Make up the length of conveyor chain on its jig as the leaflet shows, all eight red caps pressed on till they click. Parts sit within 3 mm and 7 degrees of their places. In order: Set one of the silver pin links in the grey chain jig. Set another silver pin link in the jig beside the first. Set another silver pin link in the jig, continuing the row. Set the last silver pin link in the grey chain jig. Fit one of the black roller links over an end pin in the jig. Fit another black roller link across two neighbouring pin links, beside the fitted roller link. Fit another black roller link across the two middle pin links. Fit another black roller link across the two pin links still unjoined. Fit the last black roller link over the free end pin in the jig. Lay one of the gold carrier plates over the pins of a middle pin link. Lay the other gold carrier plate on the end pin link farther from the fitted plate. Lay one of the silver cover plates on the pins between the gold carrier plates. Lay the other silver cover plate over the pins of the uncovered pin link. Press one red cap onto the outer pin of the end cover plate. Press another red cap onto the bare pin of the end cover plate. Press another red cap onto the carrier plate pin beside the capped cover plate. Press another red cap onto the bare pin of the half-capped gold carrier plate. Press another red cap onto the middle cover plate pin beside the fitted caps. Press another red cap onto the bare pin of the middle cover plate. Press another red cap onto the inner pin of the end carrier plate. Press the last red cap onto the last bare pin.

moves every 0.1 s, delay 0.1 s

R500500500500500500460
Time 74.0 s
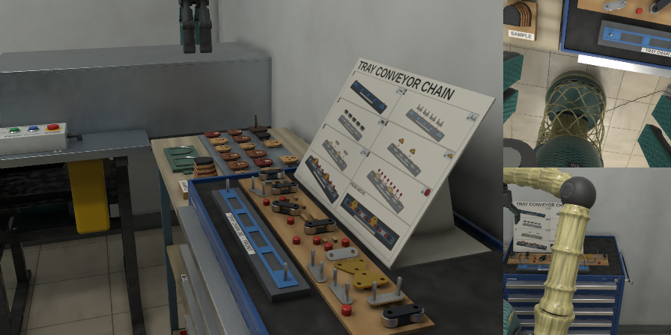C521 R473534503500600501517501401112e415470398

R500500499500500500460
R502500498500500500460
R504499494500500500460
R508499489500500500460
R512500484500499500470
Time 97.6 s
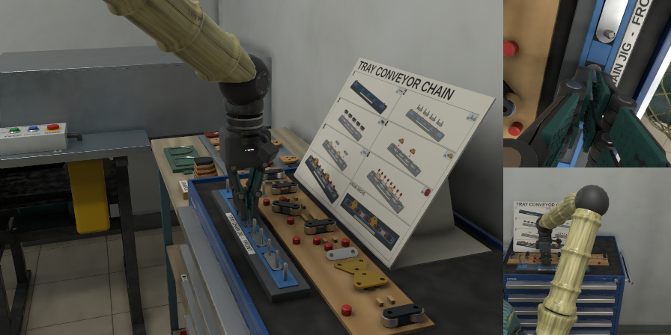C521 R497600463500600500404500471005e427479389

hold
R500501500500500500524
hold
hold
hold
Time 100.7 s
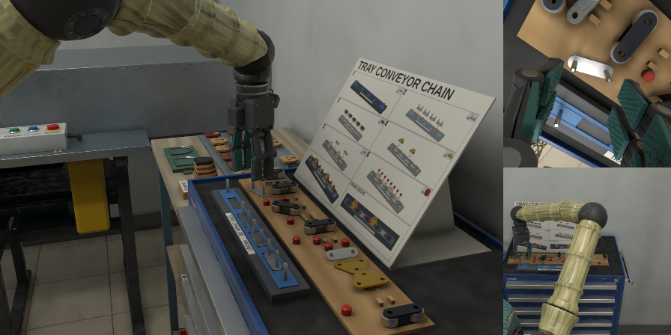C521 R500593498500600500559500419055e451503393

R500504500
R500508500
R499512500e505506499
R500514500
R500514500
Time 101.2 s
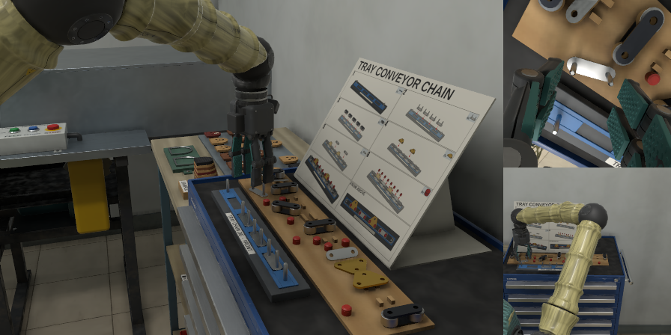C521 R500597498500600500559500419055e452505393

R500511500
R499507500
R500504500
hold
hold
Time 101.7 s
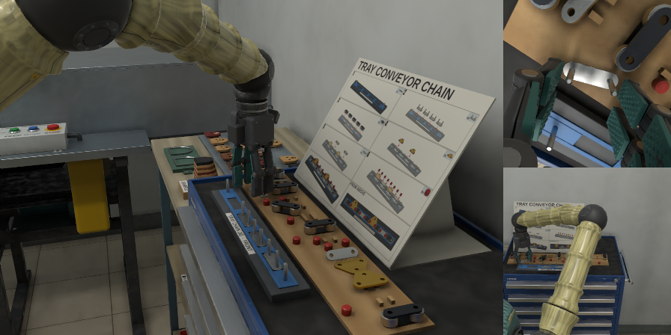C521 R500602498500600500558500419055e454506394

R499499501500500500460
R499500501500500500460
R500500500500500500460
R500500500500500500490
R500500500500500500490
R500500500500500500490
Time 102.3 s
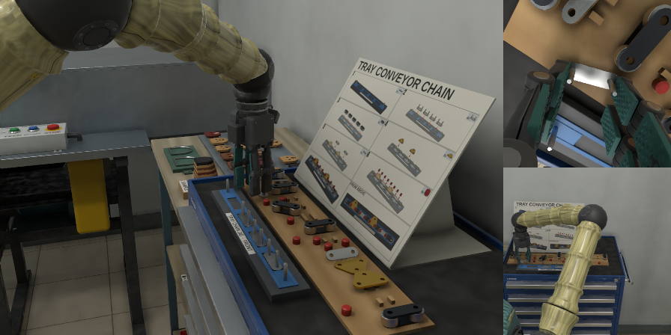C521 R500602498500600500559500419043e454506394

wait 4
R500495500
R499488500
R497478497500502500500e494493494
R494473493500504500500e491489490
R490477485500508500500e487486484
R485485478500512500500
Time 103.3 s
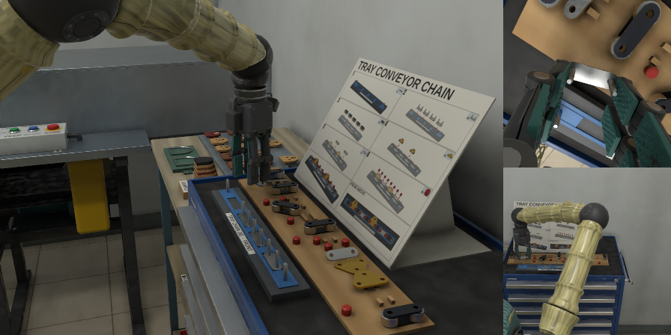C521 R499594496500600501556500417043e451503391

R481493473500514500500
R481499472500515501500
R483508476499513501500e489493481
R488515482499510500500
R493517491500506500500
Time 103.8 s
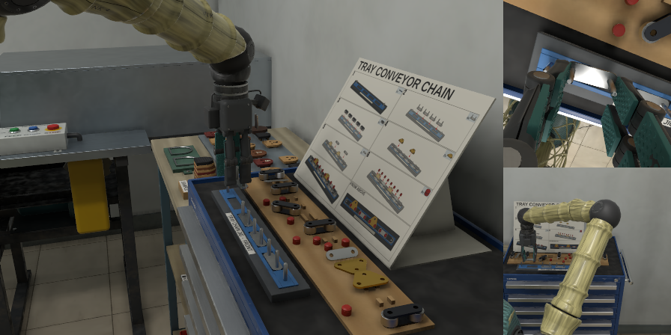C521 R490591483500600501534501406043e443496379

R496513496
R499507499
hold
hold
hold
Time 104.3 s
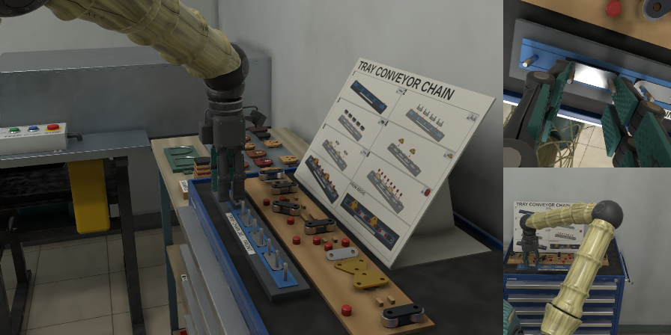C521 R488597480500600501529501404043e442496378

R499502500
R499504500
R500506501
R500506501
R500504500
R500502500
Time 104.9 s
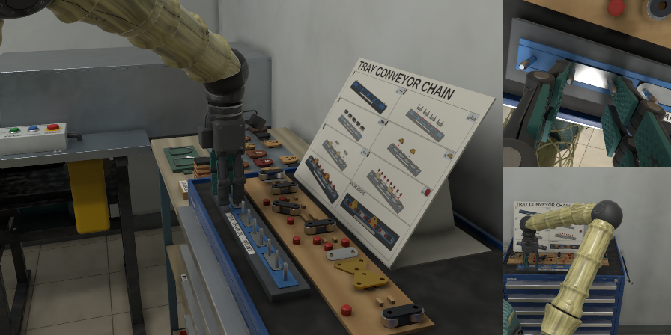C521 R488599480500600501529501404043e443496378

hold
hold
R500500500
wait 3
R500500501500500500510
R500500501500500500508
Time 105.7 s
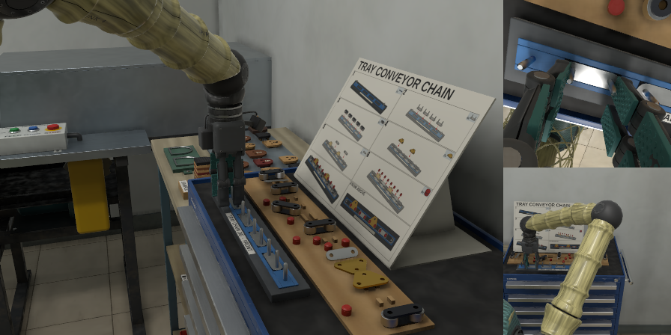C521 R488600480500600501529501404043e443496378

hold
hold
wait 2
R500495500
R499489500
R499483500
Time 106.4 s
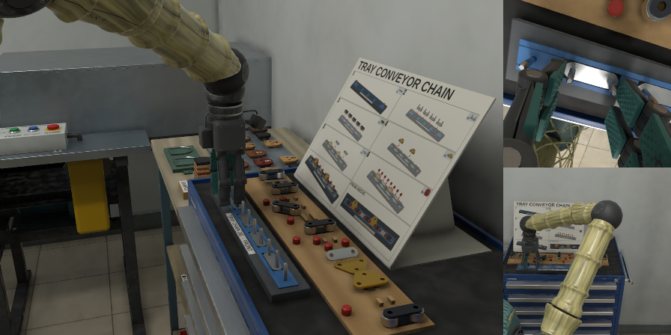C521 R488598480500600501529501404051e443496378

R500481501
R502486505
R505494510e503501508
R511498520e509505518
R517500530500500500483e513506529
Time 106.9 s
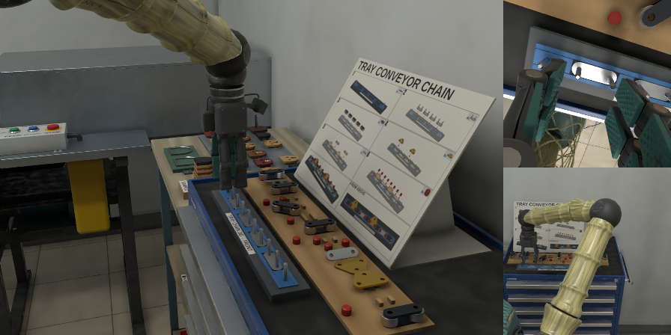C521 R490591483500600501529501404051e441494379

R523501541e516509540
R527500547e517512547
R528500549e516515549
R527500549e515516549
R524503543e513517544
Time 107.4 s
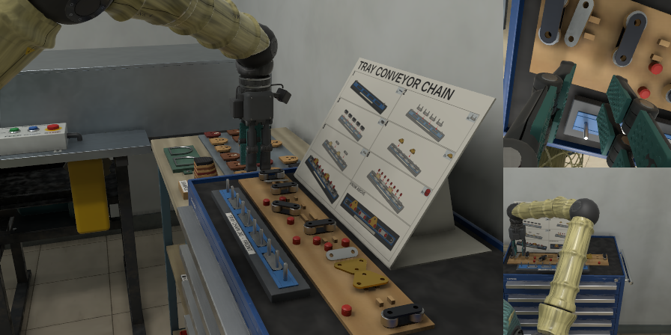C521 R503591506500600500529500404034e449500401

R520506535500500499500e510515536
R513508523e507512524
R507508513
R503505505
hold
